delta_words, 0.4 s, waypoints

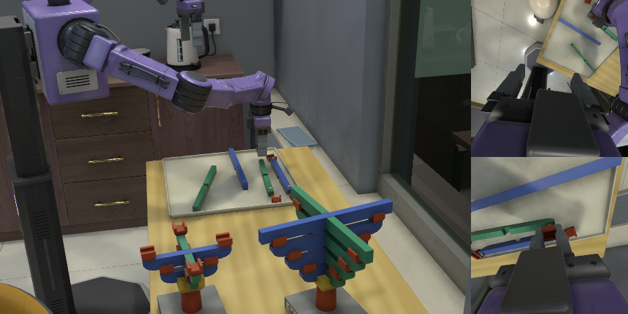R 53 708 1734, -1 100 0, -8 0 100, 26. L -152 370 1834, 0 100 0, 41 0 -91, 94. Base. Camera 772, -2 39 92, 100 4 0

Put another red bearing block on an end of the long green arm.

R down 22 near 1 tipaway 0 close 26 L right 0 B500500499
